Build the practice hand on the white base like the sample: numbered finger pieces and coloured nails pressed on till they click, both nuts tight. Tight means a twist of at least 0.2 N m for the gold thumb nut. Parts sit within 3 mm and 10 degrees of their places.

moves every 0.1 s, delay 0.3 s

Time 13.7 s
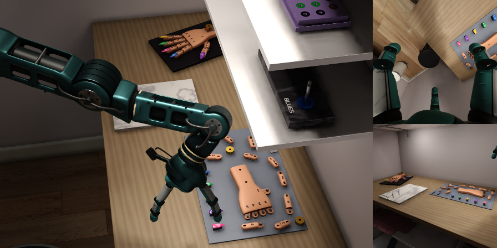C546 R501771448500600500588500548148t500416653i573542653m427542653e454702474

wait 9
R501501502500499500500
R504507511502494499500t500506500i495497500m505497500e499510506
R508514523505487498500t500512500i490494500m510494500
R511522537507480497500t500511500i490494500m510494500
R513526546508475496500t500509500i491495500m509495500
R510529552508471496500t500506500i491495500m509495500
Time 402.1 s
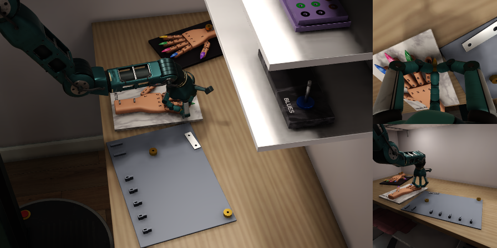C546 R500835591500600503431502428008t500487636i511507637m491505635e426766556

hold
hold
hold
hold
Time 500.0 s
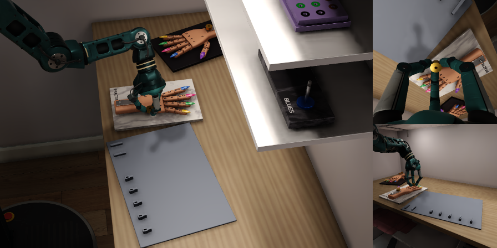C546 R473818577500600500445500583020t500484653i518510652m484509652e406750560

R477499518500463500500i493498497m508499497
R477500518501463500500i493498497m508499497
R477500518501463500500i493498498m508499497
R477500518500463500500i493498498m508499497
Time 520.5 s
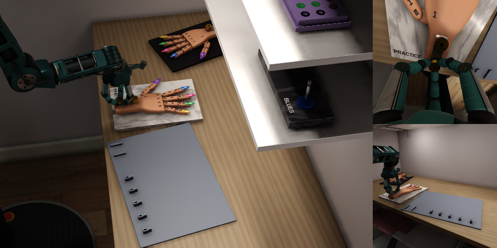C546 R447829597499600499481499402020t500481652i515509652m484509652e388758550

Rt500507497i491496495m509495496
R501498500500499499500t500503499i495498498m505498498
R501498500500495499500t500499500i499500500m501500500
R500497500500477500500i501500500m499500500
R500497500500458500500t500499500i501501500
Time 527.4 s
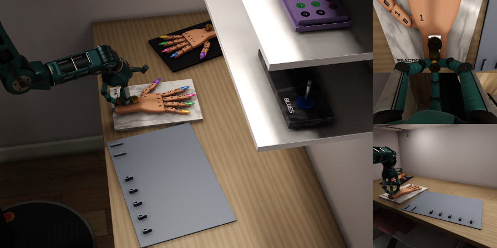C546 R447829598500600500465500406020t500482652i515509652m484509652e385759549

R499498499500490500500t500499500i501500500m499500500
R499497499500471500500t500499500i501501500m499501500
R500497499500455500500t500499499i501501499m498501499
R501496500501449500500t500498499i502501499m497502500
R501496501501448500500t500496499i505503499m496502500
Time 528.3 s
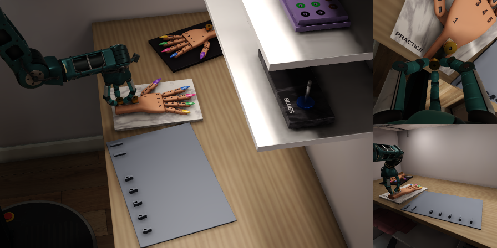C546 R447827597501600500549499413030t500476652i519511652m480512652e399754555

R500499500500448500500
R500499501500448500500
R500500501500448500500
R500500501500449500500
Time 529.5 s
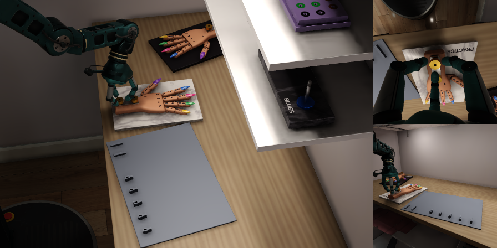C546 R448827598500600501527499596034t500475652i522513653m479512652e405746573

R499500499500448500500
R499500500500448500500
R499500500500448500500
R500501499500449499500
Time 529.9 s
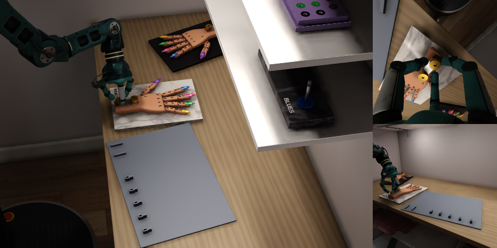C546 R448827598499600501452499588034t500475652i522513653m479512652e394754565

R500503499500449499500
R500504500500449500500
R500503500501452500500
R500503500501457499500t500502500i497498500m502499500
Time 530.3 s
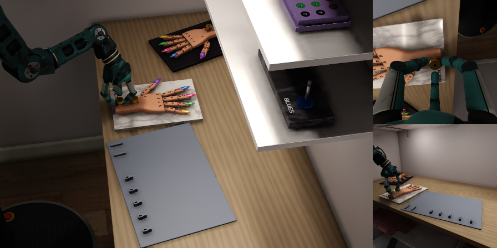C546 R447827598499600499404500528034t500475652i522513653m479512652e385758555

R501502499500473499500t500504500i495497500m504498500
R501501499500492500500
R500500500500515500500t500504500i495497500m504498500
R499500500500534500500t500504500i495497500m504498500
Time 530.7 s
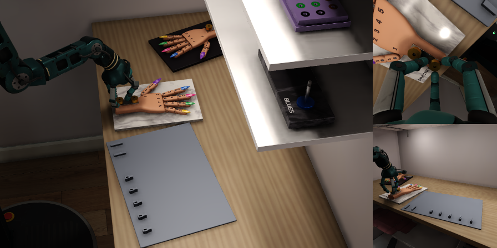C546 R447829598500600500407500462032t500476652i521512653m479512652e381759549

R500500500500545500500t500504500i495497500m504498500
R501500500500550500500t500499500i498499499m501499500
R501500501500552500500t500504498i493496496m507496496
R501500501500553500500t500508496i488493493m512493493
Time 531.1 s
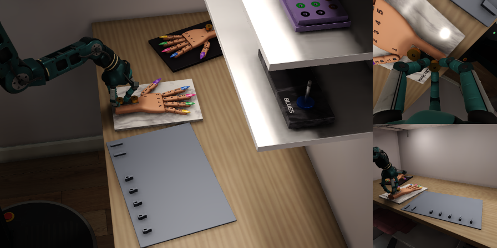C546 R447829597500600500400500491023t500480652i516509653m483510653e383759552

R501500500499553500500t500511495i486492492m515491492
R502499500499552500500m514492493
R502499500500552501500
R502499499500553501500m513492493
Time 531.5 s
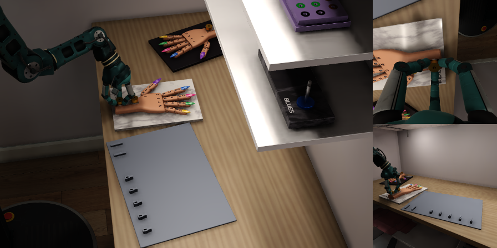C546 R447829598500600501423499564020t500481652i515508653m484509652e391755563

R502499499500553501500
R501499499499553501500
R501499499500553501500
R501499499500552501500
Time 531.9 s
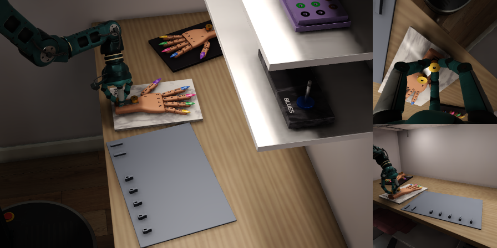C546 R447829598500600501490499600020t500481652i515508652m484509652e403748572

R501498498500552501500
R501499498500553500500
R500499498501553500500
R500499498501553501500
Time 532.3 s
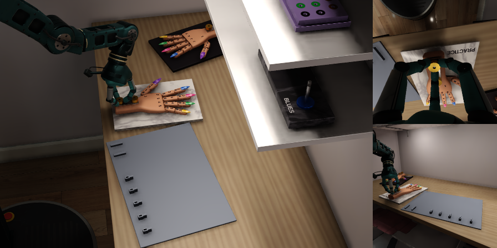C546 R447829598500600500555500583020t500481652i515508652m484509652e411743574

R500499498501553501500
R500499498501553500500
R500499499501553500500
R499499499501553500500
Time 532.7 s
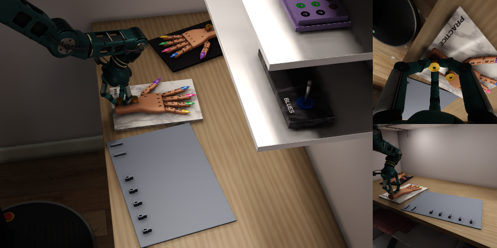C546 R448829598500600500600500510020t500481652i515508652m484509652e413745566

R499499499501553500500
R499499499501553500500
R499499499501553499500
R499498500501553499500
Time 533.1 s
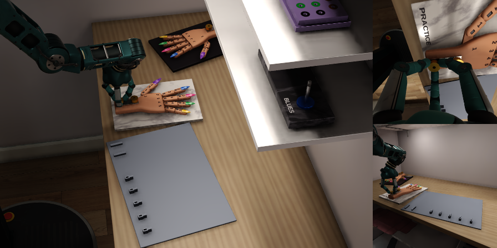C546 R448829598501600499583499444020t500481652i515508652m484509652e406751559

R499498500501553499500
R500499500501553499500
R500498500502539499500
R500498501502518499500i488492493m512491493
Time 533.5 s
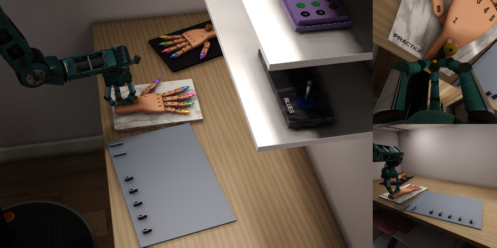C546 R447829597500600498509498400020t500481652i514508652m484509652e390757551

Rt500509496i490493494m510493494
Ri488492494m511492494
R500498501500500499500t500508497i490493495m510493495
Rt500504499i495497498m505496498
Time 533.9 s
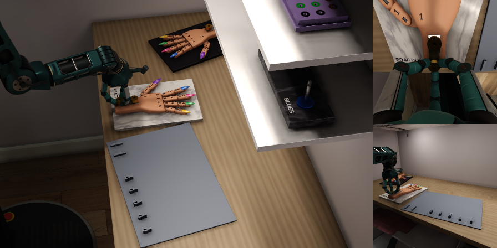C546 R447829597500600500465500406020t500481652i514508652m484509652e385759549

R500498501500498500500t500499500i500500499m501500500
R500498500500484500500i501500500m499500500
R500497500500465500500t500498499i501501499m499501499
R500496500500453500500t500498499i501501499m498501499
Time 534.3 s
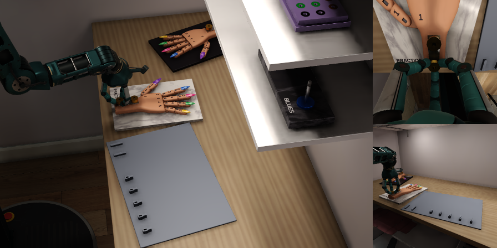C546 R447829597500600500465500406021t500480652i515509653m484509653e385759549

R500496500500448500500t500497500i502501500m497502500
R501497500500448500500i502501500
R501499500500448501500i504502500m497502500
R500500500499448501500m498501500
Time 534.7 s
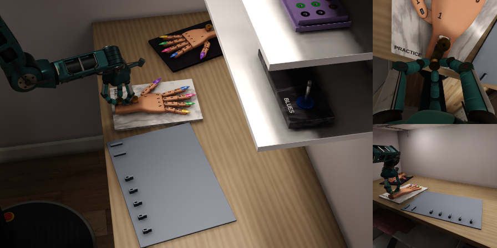C546 R447827597501600500519500402025t500478651i517510652m482510652e394756552

R500500500499448500500
R500499500500448500500
R500499500500449501500
R500500501500449501500
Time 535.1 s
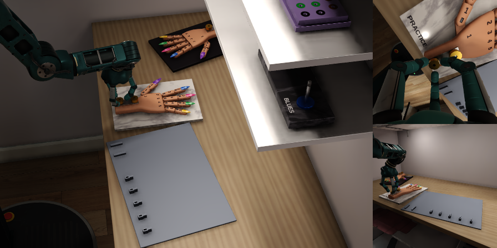C546 R447827597501600500577500436031t500476652i520512652m479512652e404752557

R500500501500448500500t500499500
R500499501500448500500
R499499501499448500500
R499500500500448500500
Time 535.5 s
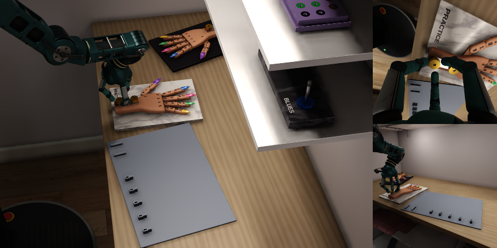C546 R448827597500600501598500518032t500476652i521512652m479512652e413744568

R500500500500448500500
R500500500500449500500
R499500500500449499500
R499500500500448499500
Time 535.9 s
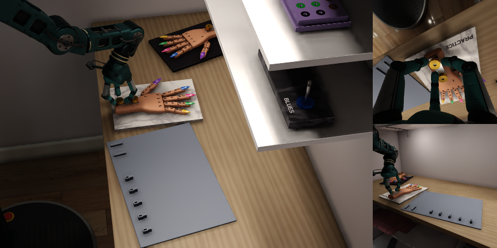C546 R447827598500600501565500576033t500475652i521512652m479512652e411743573

R499500500499448500500
R500500500499448500500
R500500499500448500500
R499500499501449500500
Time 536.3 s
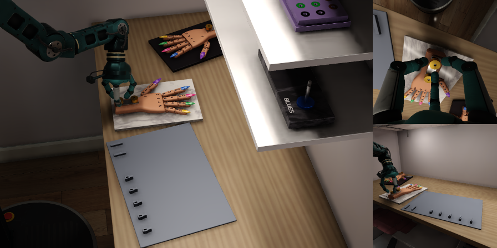C546 R447827598500600501492499600033t500475652i521512652m479512652e401749571

R499500499500449500500
R499502499500448499500
R500503500501448499500
R500504500501450500500
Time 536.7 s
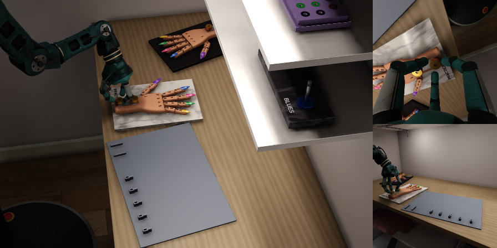C546 R447827598499600500418499558033t500475652i521512652m479512652e388756559

R500504499500453500500
R501503499500462499500t500503500i496498500m503498500
R501501500501478499500t500504500m504498500
R500501500500492500500i496498500m504498500
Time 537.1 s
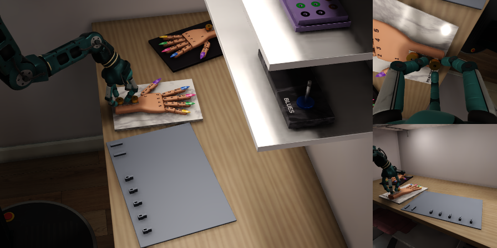C546 R447828598499600499401499485033t500475652i521512652m479512652e382759551

Rt500504500i496498500m504498500
R500500500500507500500t500504500i496498500m500500501
R500500500500523500500t500504501i496497500m499500500
R500500500500537500500t500503499i495497498m506497498
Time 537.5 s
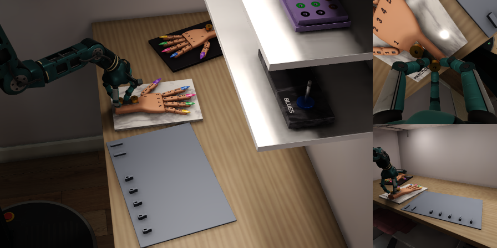C546 R447829598500600499409500458025t500479652i518510652m482510652e381759549

R500500500500546500500t500513494i483490490m520489489
R500500500500550500500t500522487i472484480m529483481
R500500500500552500500t500527483i467481473m534481474
R500499500500553500500
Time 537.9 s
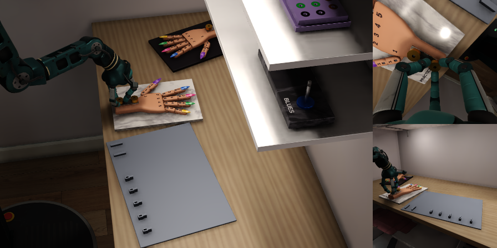C546 R447829597500600500400500496022t500481653i516509653m483510653e384758553

R500499500500553500500
R500499500500552500500t500525485m532482476
R500499500500552500500
R500499500499549501500
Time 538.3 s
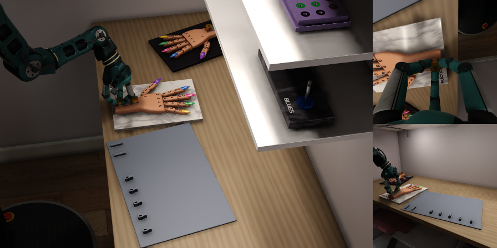C546 R447829598500600500420500560018t500483651i515509652m485509652e390756561

R500498500499532501500
hold
R500498500500502500500
hold
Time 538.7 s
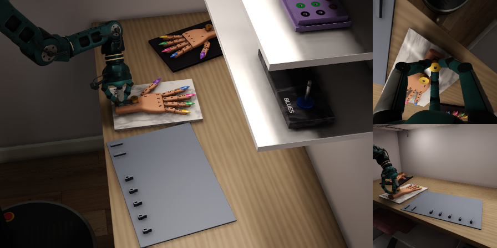C546 R447829597499600500490500600018t500483651i515509652m485509652e402748572

Rt500520488i473484480m526485482
Rt500508496i489493494m511494494
Rt500499500i500500501m500500501
Rt500499500i501500500m499501500
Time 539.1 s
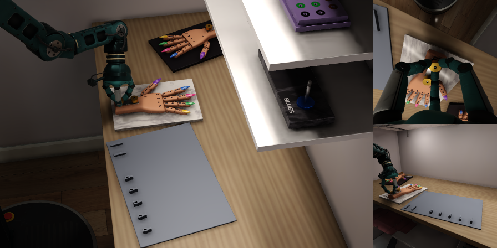C546 R447829597499600500495500600019t500483651i515509652m485509652e403748572

Rt500499500i501501500m499501500
Rt500499500i501501499m499501499
Rt500496500i504502499m496502499
Rt500494500i505503499m496502500
Rt500496500i504502500
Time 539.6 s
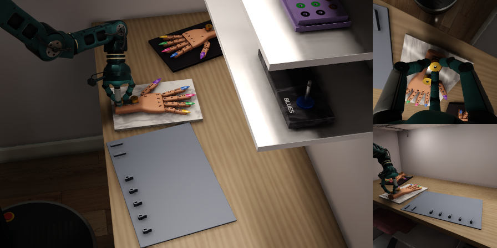C546 R447829597499600500495500600024t500480652i518510653m482510652e403748572

hold
hold
hold
R500499500500478500500t500500501i499500500
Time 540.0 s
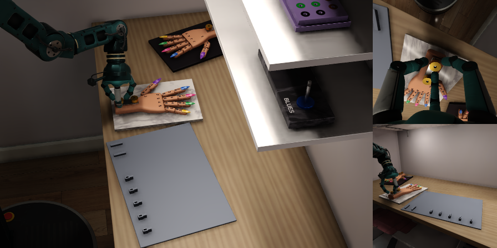C546 R447829597499600500495500600033t500475652i522513652m479512652e402748572

R500497500501456500500
R499496500500448500500
R499496499500448499500
R499498499500449499500
R500500499500450500500
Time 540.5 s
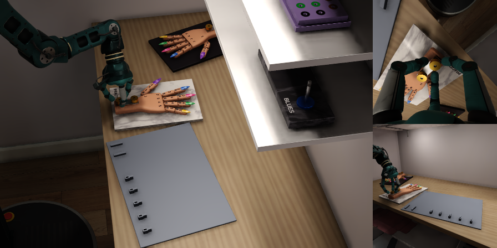C546 R447828598499600500446499584033t500475653i521512652m479512652e395753566

R500502500500450500500
R500503500500449500500
R500503499501452500500
R500503499501455500500t500502500m501500500
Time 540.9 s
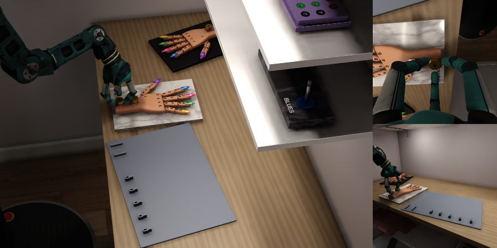C546 R447827598499600499403499523033t500475653i521512652m479512652e385758555

R501503499500468499500t500506500i496498500m504498500
R501501500500485499500
Rt500506500i496498500m504498500
R500500500t500506500i496498500m504498500
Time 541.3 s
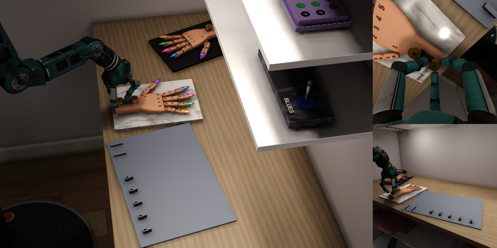C546 R447829597500600499408500461031t500478653i521512652m479512652e381759549

R499501499500513500500t500501499i496498500m504497500
R499501499500531500500t500504498i497498498m503498498
R500501499500542500500t500515492i484491490m517490490
R501500500500548500500t500526486i474485482m527484481
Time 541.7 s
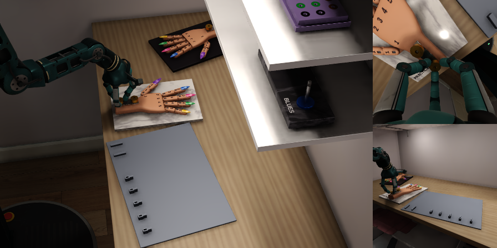C546 R447829598500600500407500465022t500482654i517510653m483510653e381759549

R501499500500551500500t500523488i478487486m524486484
R501499500500552500500i479488487
R501499500500552500500t500524487i476486484m526484482
R500499500499553501500t500526484i472484480m529482478
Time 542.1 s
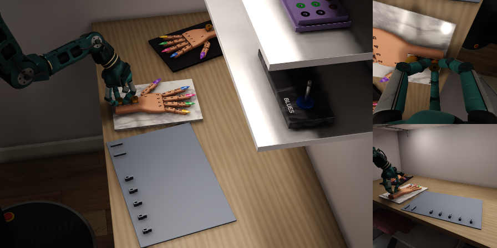C546 R447829598500600500403500523019t500482653i515508651m484509652e384758554

R498499500500553501500t500527483i467481475m531482476
R498499500500553501500
R498499501500545501500m530482477
R499499502500525500500t500525484i467481475
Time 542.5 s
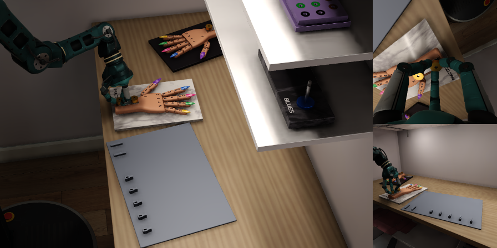C546 R448829597500600500455500589018t500485652i517510652m486508651e396752567

R501499502
Rm534480475
hold
Rt500515492i480489488m522487487
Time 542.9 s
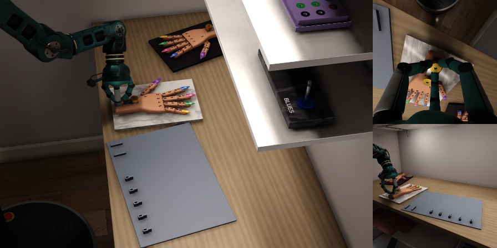C546 R447829597500600499494501600018t500486651i515508651m483510652e402749571

Rt500503499i496498499m504498499
Rt500499500i501500500m499500500
Rt500499500i501501500
R502500502t500498499i501501499m499501499
Rt500498499i501500499
